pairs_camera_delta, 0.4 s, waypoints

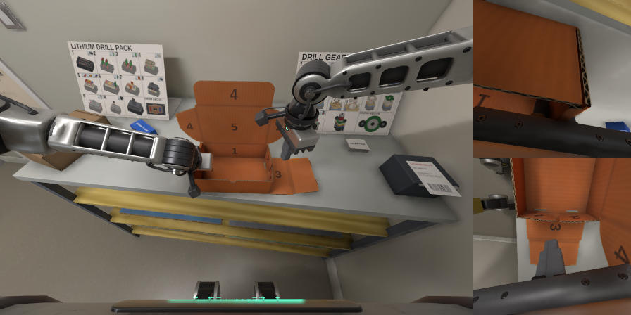R 140 -6 452, 1 62 78, -24 -76 61, 0. L -125 29 546, 0 17 98, -100 -2 0, 10. Base. Head 0 50. Camera 1320, 0 -64 -77

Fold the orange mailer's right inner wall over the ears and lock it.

R: position x=+33 y=+0 z=-6 rotation rx=+1.5 ry=-10.4 rz=-14.4 grip=+1 | L: position x=-1 y=+1 z=+3 rotation rx=+1.0 ry=-0.7 rz=+0.2 grip=-1 | base forward=+0 left=+0 turn_left=+0.0 | head pan=+0.0 tilt=-0.1
